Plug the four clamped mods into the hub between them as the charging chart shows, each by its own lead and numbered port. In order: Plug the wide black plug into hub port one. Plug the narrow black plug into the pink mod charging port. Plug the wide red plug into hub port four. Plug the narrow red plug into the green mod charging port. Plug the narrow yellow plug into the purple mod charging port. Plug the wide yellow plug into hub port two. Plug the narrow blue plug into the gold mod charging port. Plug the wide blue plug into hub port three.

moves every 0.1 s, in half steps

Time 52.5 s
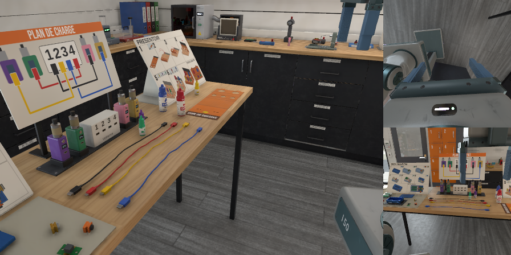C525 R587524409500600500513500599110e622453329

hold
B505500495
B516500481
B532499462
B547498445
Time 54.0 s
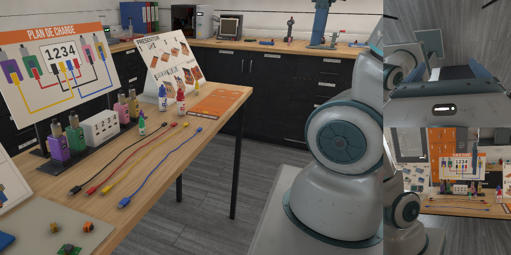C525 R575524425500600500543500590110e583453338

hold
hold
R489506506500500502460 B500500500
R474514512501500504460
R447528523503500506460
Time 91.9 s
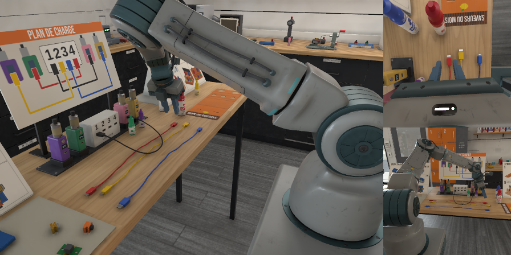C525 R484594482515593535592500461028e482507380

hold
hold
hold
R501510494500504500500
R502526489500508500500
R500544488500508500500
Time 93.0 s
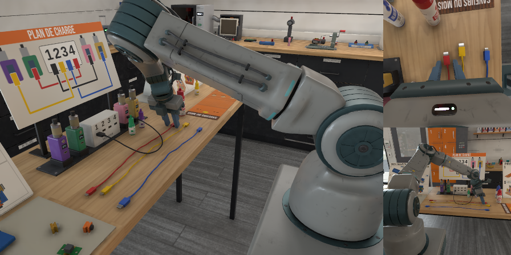C525 R484606480517593534590500456028e479514381

hold
R500500500500500500489
hold
R500502500
hold
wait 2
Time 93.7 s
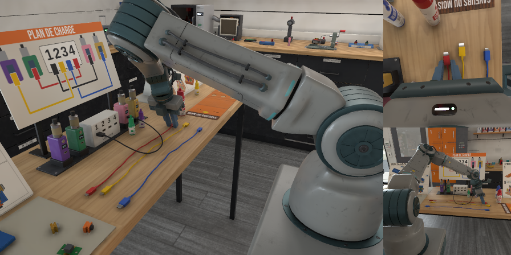C525 R484606480517593534590500456017e479514381

R500502500498500500483
hold
R500502500500500500500
hold
hold
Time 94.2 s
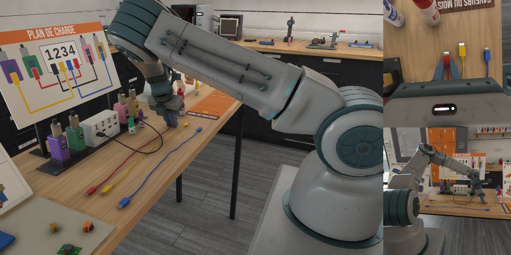C525 R484606480516593534590500456015e480513381

R500490500
R502474500
R503446506500494500500
R504422510500486500500e517454493
R504400515500478500500e527440494
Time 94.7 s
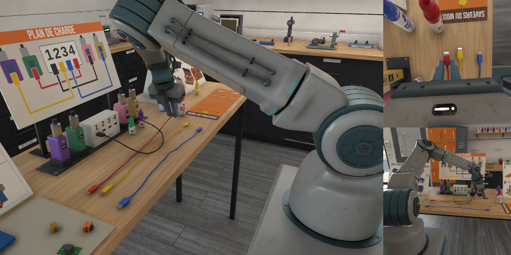C525 R485594481514593535592500462015e482508380

R502392514500472500500e536430494
R497398509500464500500e541426493
R488418498498454500500
R475454482500448500500
R465484471500446500500
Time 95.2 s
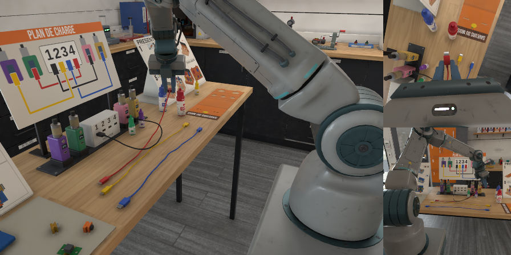C525 R481574480500593538600500499015e492489378

R460504462500444500500
R457512460500444500500
R459514460500444500500
R457516458498444500500
R457518456498442500500e530476513
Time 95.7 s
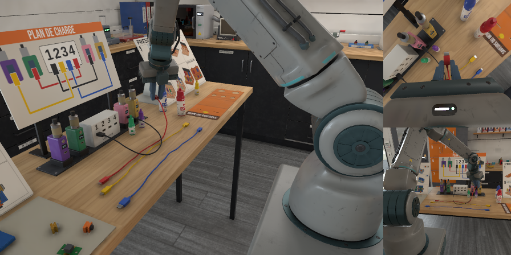C525 R470577470482593533588500547015e502479377

R455522457498442500500
R452532455500444500500
R450542455500446500500
R450550455498450500500
R451552457498454500500
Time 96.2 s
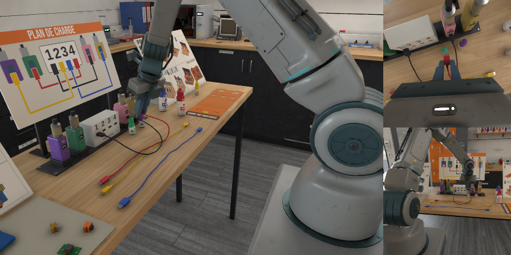C525 R458587459469593521557500582015e506478383

R453548469498464502500
R457540483500474502500
R469528495500486500500
R480518501500494500500
R490508504
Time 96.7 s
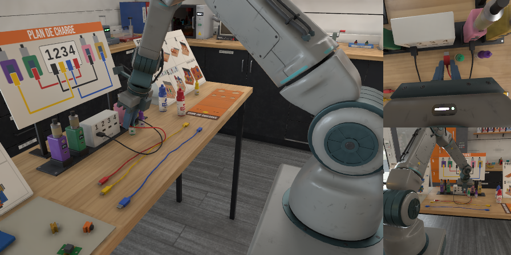C525 R450595456466593515543501590015e504483389

hold
hold
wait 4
R492500503
R485500506
R479502509
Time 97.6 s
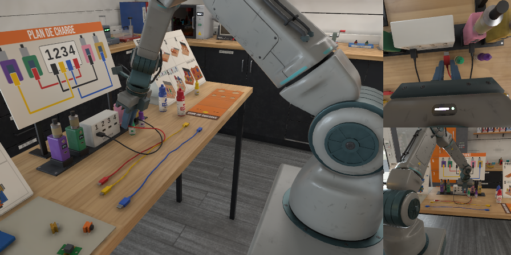C525 R448595457466593515543501590015e502484389

R481500509502500500500
R485500508
R487500506
R485500506
R481498507
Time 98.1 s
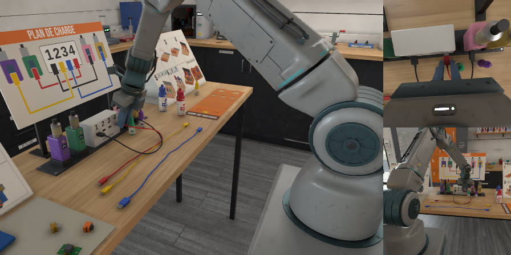C525 R445595458466593516543500590015e500487389

R477500510
R476500512
hold
hold
R492500503503500504500
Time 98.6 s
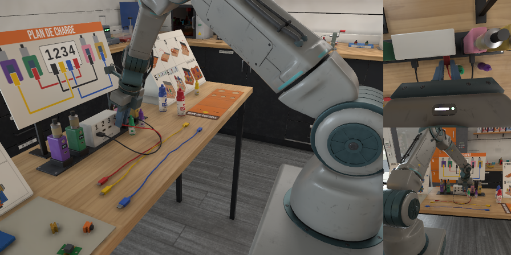C525 R443595459467593515543500590015e499489390

R500500500
R502500498
R504498497
hold
hold
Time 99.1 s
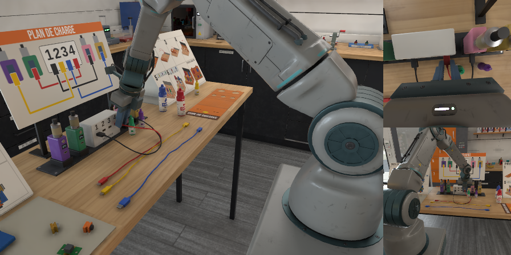C525 R443595459466593516543500590015e500488390

hold
R502498498498500500510
R502498498498500500504
R504492497e499498492
R506482497
R506472487500496500500
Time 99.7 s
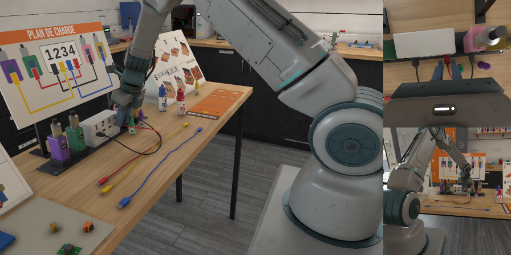C525 R444594459466593515543501590019e500487388

R506470475500490500500
R502480451500480500504
R498492423500466500500
R495500402500456500500
R495502389500452498500
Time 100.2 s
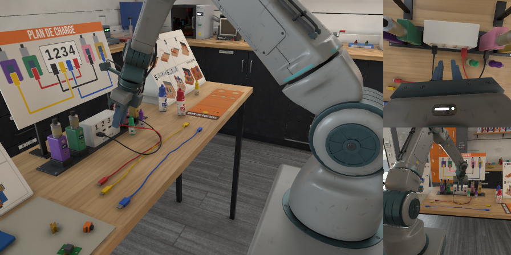C525 R444590444463593508522500598019e506479384

R492502384500450498500
R491502382500448500500e516474475
R494502384500448500500
R496502383498448500500
R496502385498450500500
